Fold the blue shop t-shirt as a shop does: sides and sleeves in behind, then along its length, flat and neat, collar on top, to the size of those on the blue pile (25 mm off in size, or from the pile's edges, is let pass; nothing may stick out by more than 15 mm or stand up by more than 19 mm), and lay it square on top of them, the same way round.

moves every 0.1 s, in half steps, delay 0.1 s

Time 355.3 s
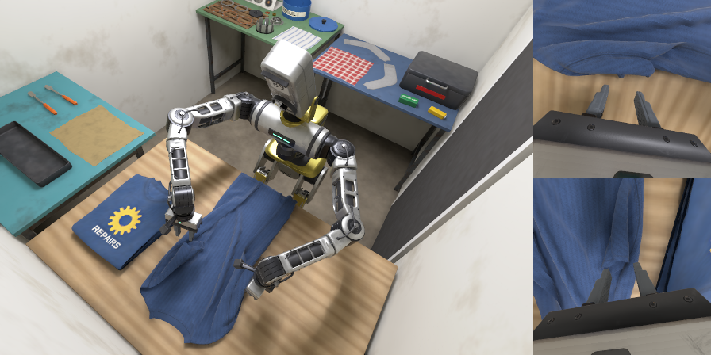C553 R448741356491599486406496534035e440678433 L512745316484598508555502583042e582699348

R501530487497526497495 L492528502504500501496
R501530489497526497500 L494528501
R502528491497524497500 L495528503502502501500
R500516494498514499500 L496516501
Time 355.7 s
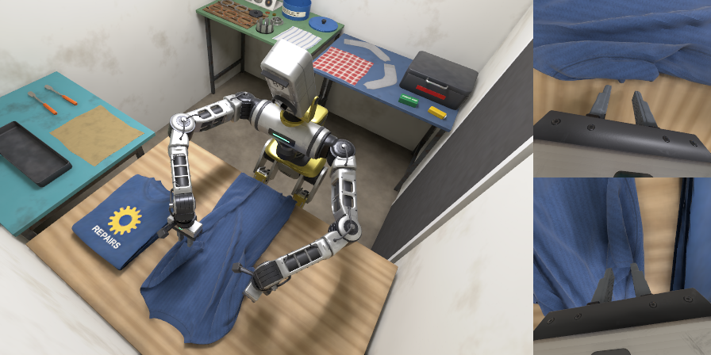C553 R449747353491599486413499550030e441680431 L510751317483598511555500583038e581702348

L498504500500500502500
R500500500500500500500
hold
R500502500 L500502500500500500497
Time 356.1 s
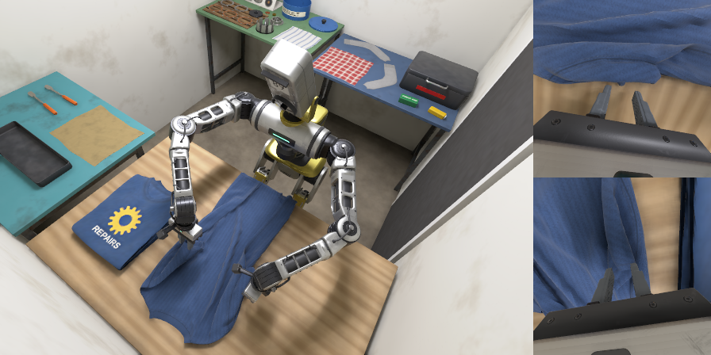C553 R449749353490598486417500555030e442682431 L510753317483598511556500583038e581703349

R500508502501500498500 L498512500
R500516502503500497500 L494524501500500500496
R502520501505500497500 L492530502
R502520500505500497500 L494528501
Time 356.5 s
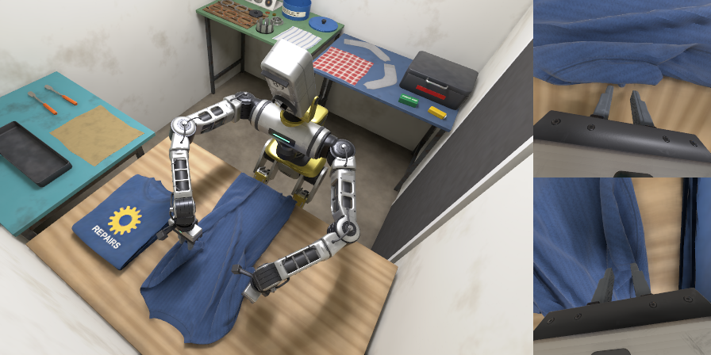C553 R449751353492599487417500555030e442683430 L509755317482598512556500583031e580704349

R502520500505500497500e510510489 L495524503
R502520501505500497500e510506489 L495520503
R500514502 L495518503
R500512500501500498500 L495516503500500500492
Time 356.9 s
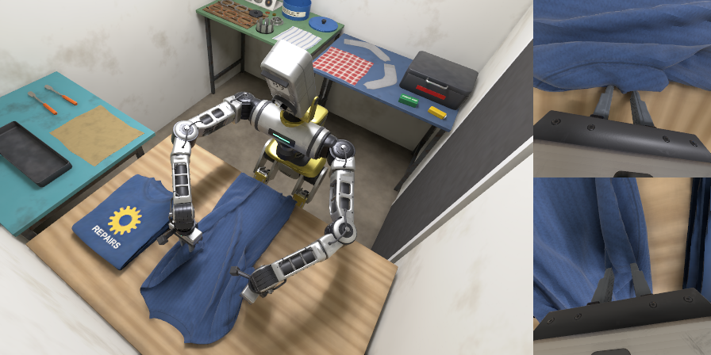C553 R449755353494599491417500556030e444685428 L508761318483598512556500583031e579707349

R500512500 L499512502
R500510500 L500504500500500500490
R500510500 L500500500500500500490
R500510500502500500500 L500498500500500500493
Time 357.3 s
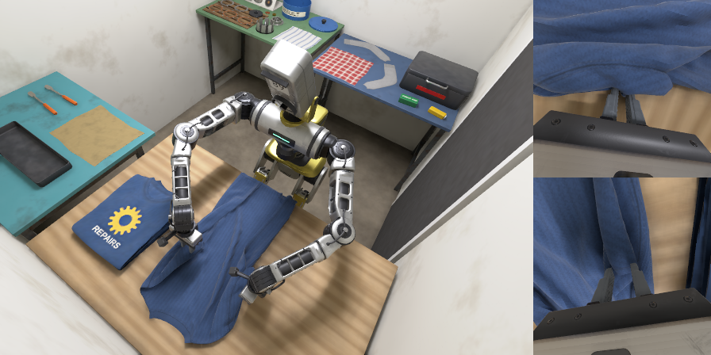C553 R449758353495600492417500555030e444687428 L507763318483598512556500583014e578708350

R500512500
R500510500 L500500500500500500504
hold
hold
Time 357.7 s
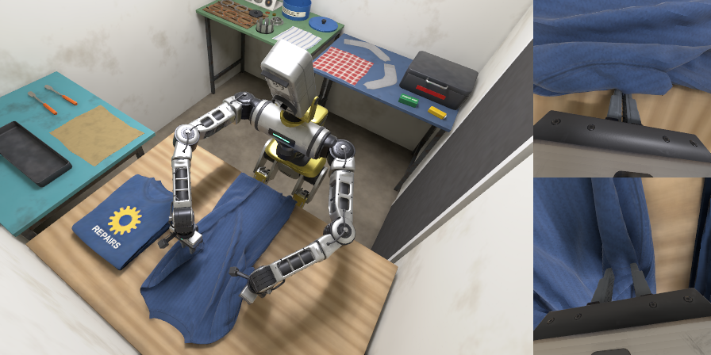C553 R449760353495600493417500555030e445688427 L507763318483598512556500583005e578708350

L500500500500500500495
hold
hold
hold
